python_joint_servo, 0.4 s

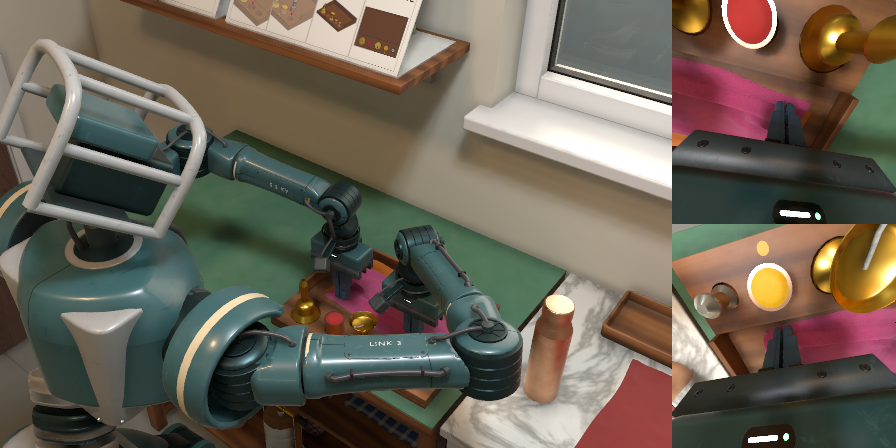R joints 96 56 -104 111 90 -81 53, 428 -248 29, 0 -1 -100, -3 100 -1, 2. L joints 92 1 -99 79 -87 82 -100, 444 -73 30, 1 0 -100, -4 100 0, 2. Torso joints 278. Base. Camera -368 -743 983, 61 51 -60, 63 -77 -2
right.servo_j([1.680, 0.976, -1.820, 1.933, 1.565, -1.406, 0.920])
right.gripper.move(0.002)
left.servo_j([1.601, 0.014, -1.722, 1.379, -1.520, 1.423, -1.743])
left.gripper.move(0.002)
torso.move(0.278)
base.move(0.000, 0.000, 0.000)

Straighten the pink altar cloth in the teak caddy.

right.servo_j([1.680, 0.978, -1.820, 1.933, 1.565, -1.407, 0.919])
right.gripper.move(0.003)
left.servo_j([1.600, 0.011, -1.721, 1.373, -1.517, 1.426, -1.746])
left.gripper.move(0.000)
